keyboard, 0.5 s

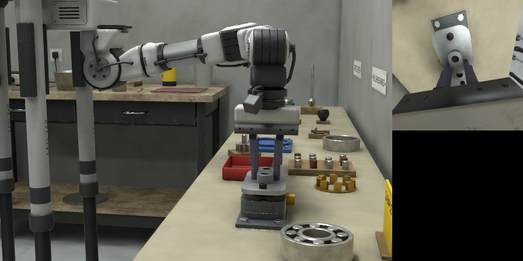R 125 234 1002, 0 100 0, -98 0 19, 28. Base. Camera 1167, 0 16 99, 100 0 0

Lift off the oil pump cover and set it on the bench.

> a60 r33 w12 x28
